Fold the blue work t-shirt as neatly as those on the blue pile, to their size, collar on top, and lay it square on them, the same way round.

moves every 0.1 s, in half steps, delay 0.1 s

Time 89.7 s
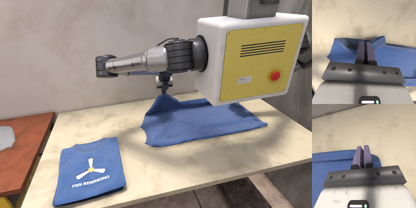C529 R621654547482553583598500521005e698586507 L506634527490591541597500522004e440573471

R505506484518500504500e498516492 L507520455500480500500
R506506483517500503500 L507524455500482500500
R503506483517500503500 L506524457500482500500
R503506483515500502500 L506524457500482500500e503520495
R503506483515500502500 L506526457500484500500
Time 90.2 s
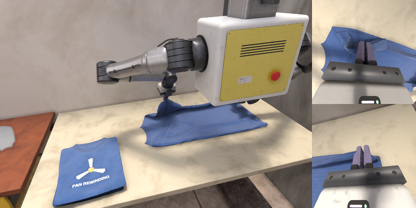C529 R622656542480539590598500521005e698591504 L508640515484591539592500539004e441579468

R505504484514500504500 L507528459500484500500
R505506484512500503500 L508530458500484500500
R503504483511500502500 L508532458500486500500
R503504483511500502500 L506534461500486500500
R504504486511500502500 L504532463500488500500
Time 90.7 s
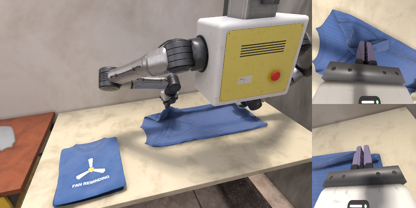C529 R623657538479528594598501521005e697595502 L509648505478590537586500551004e443586466

R506504487511500502500 L506528464500488500500
R504502486508500503500 L508526465500490500500e508520495
R504502486506500501500 L508522468500492500500
R503502488506500501500 L506520471500492500500
R502502489506500501500 L505520470500492500500
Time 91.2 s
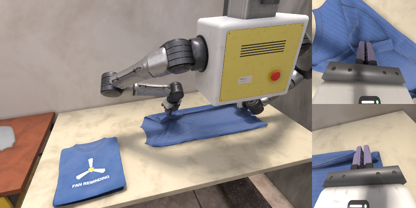C529 R624658535479521595598501521005e697597500 L511654496475590535581500558004e445592464

R502500489506500501500 L505520470500492500500
R505500489504500500500 L505516473500494500500
R505500489504500500500 L506514475500496500500
R504500490504500500500 L505514477500496500500
R501502491504500500500 L505514477499496502500
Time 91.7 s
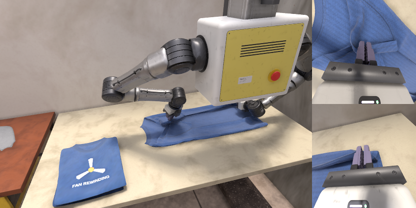C529 R625658532479517596598500521005e697598499 L512658490474590534579500562004e446596461

R503502492 L503510483500496500500
R502500497 L501506491
L499502497
hold
R500500500
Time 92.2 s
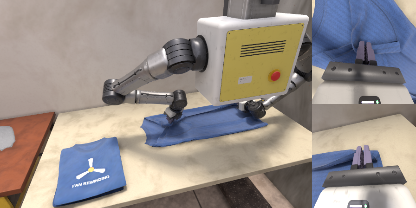C529 R625658531479516596598500521005e697599498 L512660487473590533577500564004e446599459

hold
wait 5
R500500496 L501500494497500501500
R503500492 L503502488497498501500
R505500489502500501500 L506504483e503504502
R507498485 L507504478500496500500
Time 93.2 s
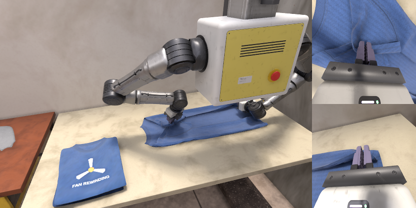C529 R625658530479515597598500521005e697599498 L513661484473591532577501564004e447599459

R505498484 L505502477
R505498484 L505504473500496500500
R505500484e500500500 L507504474500496500500
R505500484503500499500 L506504475
R505498489 L504502482500498500500
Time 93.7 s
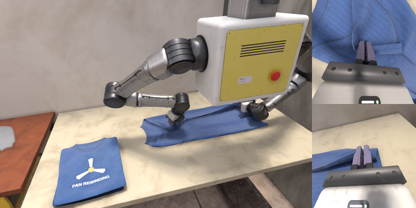C529 R627657526479514597598500521005e698599497 L515661478471591531575500567004e448602457

R504500490 L502502485500498500500
R501500494
hold
hold
R500500500
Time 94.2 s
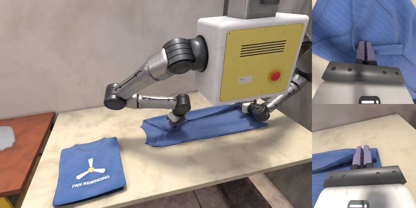C529 R627657524479514597598500521005e698599496 L515662476471591531574500567004e448603457

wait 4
R501500498500500500507 L501500498500498500515
R503500495500500500515 L502500497500498500522
R503500492 L502500497
R503500492500500500521 L500498496501500498528
R504500490 L499498497499502497500
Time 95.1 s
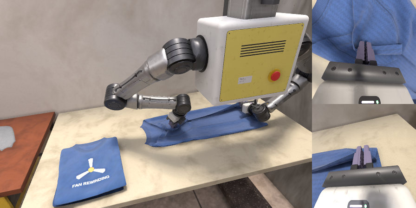C529 R628657523479514597598500521013e698600496 L515662476471591531574500568010e448603456

R503500488500500500512 L499498497497502498523
R505498484 L501496498495502497500
R506498483500500500504 L503494499494504494509
R508496479 L503492499491506492500
R509494475497500501506 L502490501489508491503
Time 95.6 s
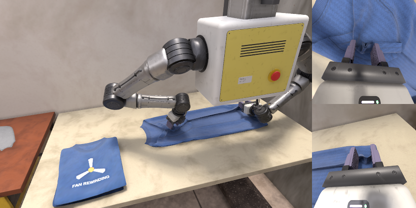C529 R629657520479514597598500521034e699600494 L515661475475592529575500566042e447602456

R510488473488500497500 L502484508486510489500e482468510
R509482475477500495506 L500480514482512487500
R509474478471500494500 L500482523479514485500
R510466476469500493500 L499488528479514485500
R509458475469500493500 L499492535479516485500
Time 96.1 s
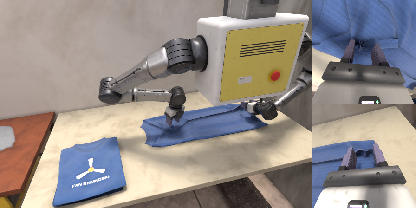C529 R631653514479528594598500521046e704595492 L516657478487598517581500559045e443594457

R508452476469500493500e529448495 L500496545478516486500
R506448483471500494500e529446495 L498498560478516486500
R506460490479500496500 L497498564480516487500
R503482495489500498500 L499498544486512492500
hold
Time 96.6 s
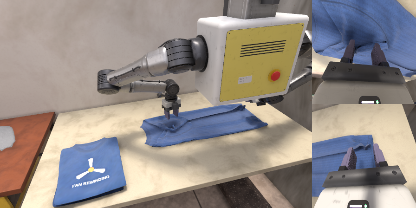C529 R633641508482552583598500521046e712582489 L515656492501600498589500545045e442586465

hold
hold
L494514494502490501500
L490526486505480503500
L487536480505474503500
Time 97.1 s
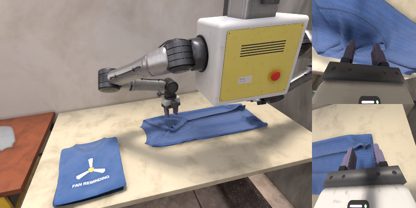C529 R633641508482553583598500521046e712582489 L515656492502600497589500546045e442586464

R500500500 L489538479503476502500
L494538487502480501500e502514489
L500532493502486501500
L502526497502492501500
L501520494500496500503
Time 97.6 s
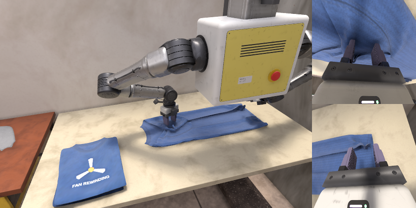C529 R633642508482553583598500521046e712582489 L513666488500600500578500562045e442591460

L504510490
L507504488
L508500486
L510500485
L509500482
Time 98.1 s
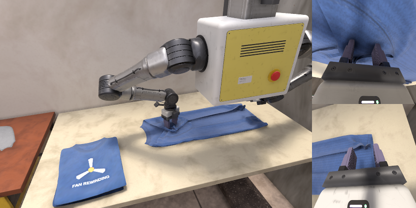C529 R633641508482553583598500521046e712582489 L514668486500600500577500564048e443593459

L511502483500502500504
L512500481
L513500480500502500500
L513500480500502500500
L513502480500502500505
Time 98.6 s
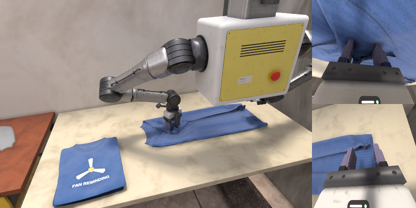C529 R633641508482553583598500521046e712582489 L517668481500600500578500563052e444595458

L513500480500504500500
L514500478500504500503
L512500477500504500500
L512502477500504500503
L514500478500506500500
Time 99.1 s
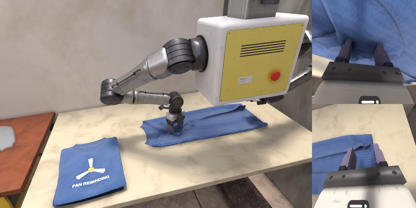C529 R633641508482553583598500521046e712582489 L520668475500600500580500560063e445598457

L514500478e507506504
L514500478500504500500
L512500477500504500504
L512500477500504500500
L511500479500504500500
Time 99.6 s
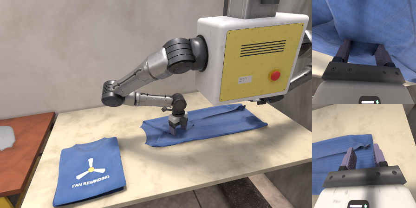C529 R633641508482553583598500521046e712582489 L523668470500600500582500557067e446600457

L511502479
L511502479500504500503
L510500480
L509498482498504499500
L506496487495502497500
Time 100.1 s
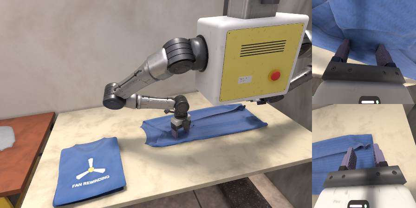C529 R633642508482553583598500521046e712582489 L526669464500600501584500554070e448603456

L505492492492502495500
L503486495488502493500
L505478496483504489497
L505472496478506486500e488472516
L507466500473506483495
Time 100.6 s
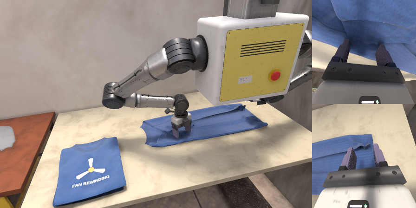C529 R633641508482553583598500521046e712582489 L528666462505600492585500552070e446601456

L507458507468508483500
L506454513467508482495
L505456515468508483500
L505462515473506486500
L505478508484504492500
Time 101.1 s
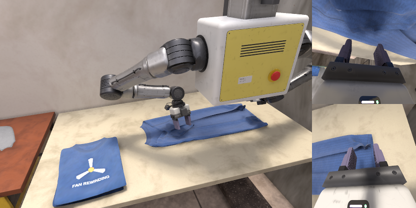C529 R633641508482553583598500521046e712582489 L529654464519591463589500546060e444592462

L502492504
L501500498
hold
hold
R498500503 B499500499
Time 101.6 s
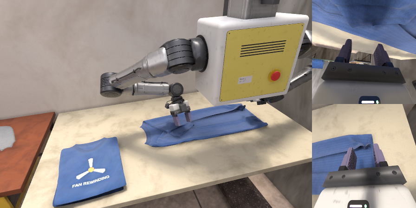C529 R633641508482553583598500521046e712582489 L530652465521589458589500545060e444591463

R496500507 B498500498
R494500510500498500500 B496500496
R492500514 B495500494
R488500519500496500500 B493500493
R486500522500496500500 B491500491
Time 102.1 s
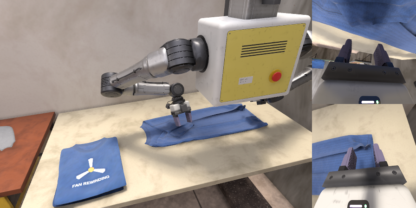C529 R633641508482553583598500521046e713582487 L531652464520589458590500544060e444591463

R484500525500496500500 B490500490
R482500529500496500500 B489500488
R479500534500494500500 B488500487
R475500536500494500500 B486499486
R474500538500494500500 B485499485
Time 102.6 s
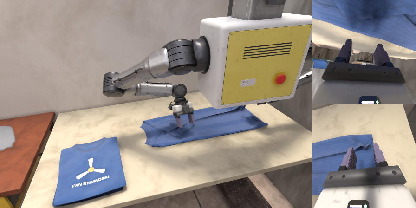C529 R633642508482553583598500521046e714582479 L534652460518589457592500540060e448591463

R473500540500494500500 B484499484
R469500542500492500500e482500533 B484499484
R467500545500492500500 B484499483
R469498546500492500500 B483499482
R467500545500492500500 B483498482
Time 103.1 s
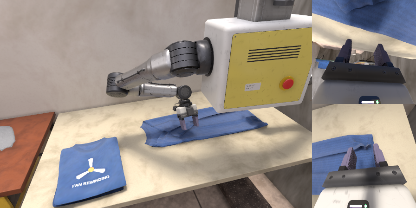C529 R632642509482553583598500522046e715583471 L538652454515589456594500534060e452591463

R466500543500492500500 B483498482
R468500544500494500500 B483498482
R464498546499494502500 B483497482
R466500543500494500500 B483497483
R469500542500492500500 B484497484
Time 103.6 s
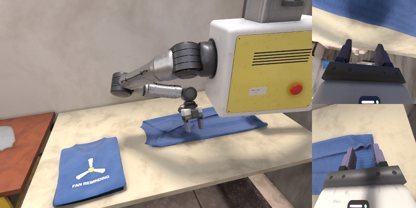C529 R633641508482553583598500521046e715584462 L543652448513589455596500528060e458591462

R466500540500492500500e476498535 B485497484
R469500538500494500500e476496535 B486497485
R471498536500494500500 B486498486
R474500531500494500500 B487498487
R475500529500496500500 B489497488
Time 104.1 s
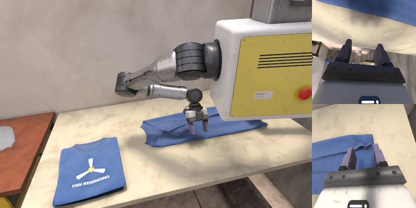C529 R632642508481553583598500522046e714584456 L547652443510589455597500523060e463591461

R479500527500496500500 B490497489
R484498525500496500500 B492498491
R482500517 B493498492
R485500512500498500500 B494499494
R494500510 B496499496
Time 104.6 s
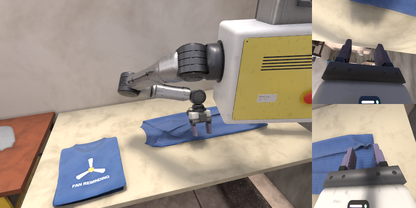C529 R632641508482553583598500521046e714584452 L550652440509589454598500520060e466591461

R494500506 B498499498
hold
hold
hold
hold
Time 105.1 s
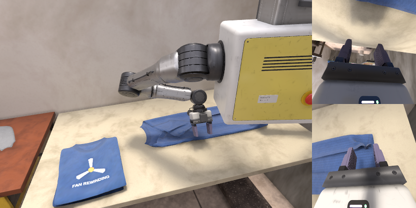C529 R632641508482553583598500521046e713584452 L550652439509589454598500519060e467591461

R501500503498500499500 L500500500500500500494
R496506518488500497500 L500500500502500501500
R489510536477500495497
R486512548474500493500 L502500504504500500500
R484514552474500493500 L502500504504500500500
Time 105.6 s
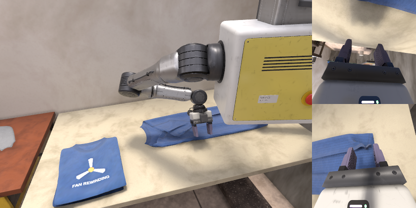C529 R631643514483563575598500521046e710581458 L550652440508589456598500519060e467591461

R484520552471500494500 L503500502504500500500
R486524553471500494495 L505500503504500500500
R488528549469500493500 L507498504504500500500
R487532544469500493500 L508498505504500500500
R486536541467500493500 L508498505506500501500
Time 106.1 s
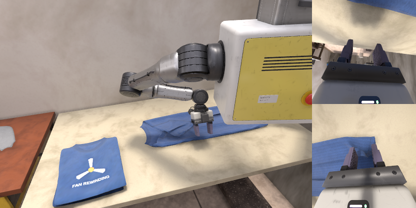C529 R627649526487580558598500521038e701576468 L551652440508591459598500519054e468592462

R488540535469500493500 L510500506
R490538527475500494500 L514498508504500500500
R494538513480500497497 L515498510506498501500
R499536506485500498500 L518498509506498501500
R502536501489500498500 L522500509506500501500
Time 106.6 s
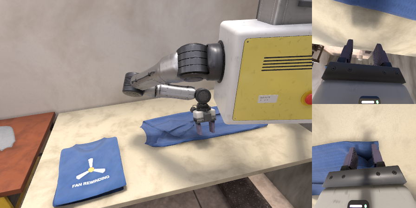C529 R625659533491592539598500522038e688574477 L554652442507593464598500520054e471593464

R500532500492500497500 L523498512506500501500
R500528500 L525498513506500501500
R499522502497500498500 L527498514506500501500
R501520498 L530498516506500501500
R503512492 L533498516506500501500
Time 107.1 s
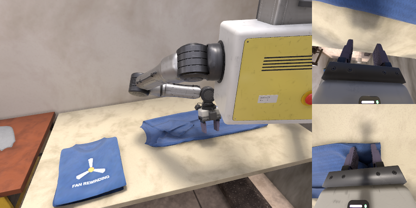C529 R625666533493594533598500522035e684578478 L561652446506595469598501520054e477595468

R506506487500500500503 L534498517506500501500
R506500483497500501500 L539500517507500500500
R507500481 L539500520507500500500
R508500479 L541498521506500501500
R509502478498500499504 L544498520506500501500e546502524
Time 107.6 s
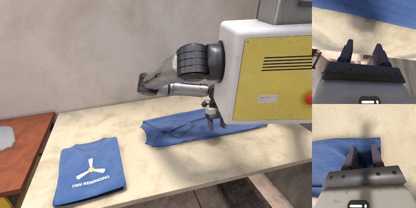C529 R626668529493594532598500522038e686578476 L571651451505597475598500520054e489597474

R508502476497500498500 L547500520506500501500e549502524
R508502476496500500500 L547502522506498501500e550504522
R508500476496500500500e511492497 L549502524506498501500e551504520
R510500476 L552502523507500500500
R508500476497500498500 L553502521507500500500
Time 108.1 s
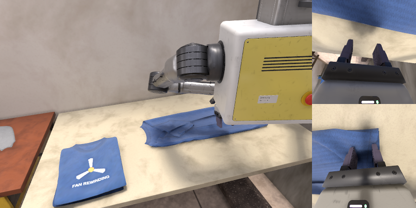C529 R628668523493595530598500522040e689577475 L584651457504598480598500521054e502598479

R509504475496500500503 L553504521506500501500
R508502476496500500500 L554506522506500501500
R508502479496500500504 L555506525506500501500
R506500483 L555506525507500500500
R505500484496500500505 L554506522507500500500
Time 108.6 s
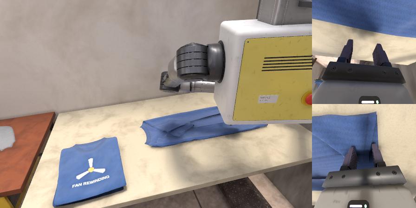C529 R630668517494596526598500522044e692577473 L598653462503599486598500521054e517600482

R504494490 L556506521506500501500
R504484498494500499500 L556506521506500501500
R502476504492500497500 L554506522506500501500e556494504
R500474507492500497504 L553508521506500501500e554494503
R498476511489500498500 L551508520506500501500e554496501
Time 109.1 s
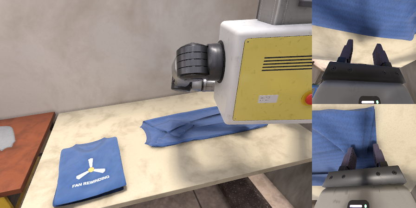C529 R631664517495598521598500522050e693573474 L613655468501600491598501521054e532599483

R497478512488500497500 L552508518506498499500e552498497
R497480517488500497500 L550506517506498499500
R494484520488500497503 L548508518506500501500
R493488526488500497500 L545508514506500501500
R492490532488500497500 L545508514504500500500
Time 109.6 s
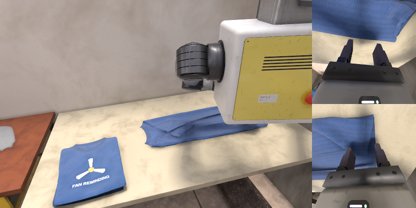C529 R630660520498599511598500522053e690571477 L624657472500600495598501521054e542599482

R491494537488500497500 L543506515504500500500
R491496537489500498500 L541506514504500500500
R492498535491500499500 L538506512504500500500
R494500529492500497500 L534506510504500500500
R497500517 L522502507
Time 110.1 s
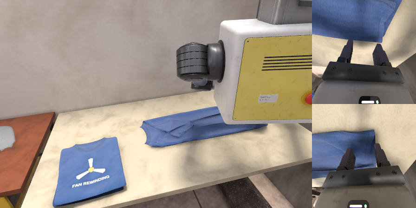C529 R628658529499600501598500522053e682571481 L635658475500600499598500521054e554599479

hold
hold
R500500500
hold
R499506502 L501506503
R497512501 L501512506
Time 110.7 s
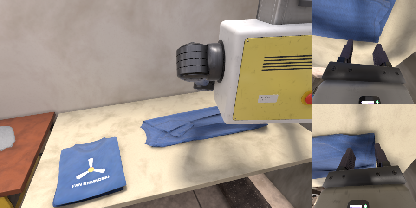C529 R628659531500600500598500522053e679572481 L637659476500600500598500521054e556598478

R495520497 L502520508
R494524499 L501524510
R496530500 L501528510
R496530500e485514502 L502530508
R497530498 L503530507e506506494
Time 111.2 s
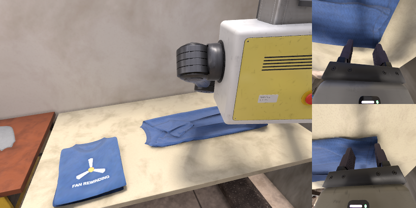C529 R627665531500600500598500522053e676576481 L637665478500600500598500521054e558601476

R497526501 L502528504501500498500e506506494
R500522500 L501522503
R499516502 L499516502
R500510500
hold
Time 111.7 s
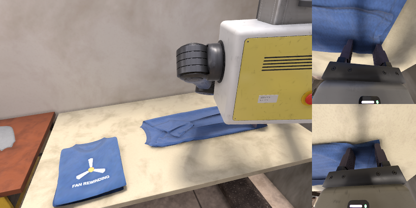C529 R626670531500600500598500522053e674579481 L638670479500600500598500521054e559602475

L500500500
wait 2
L500502500
R500504500
L500504500
R498504499
R500504500
R501506498 L500502500
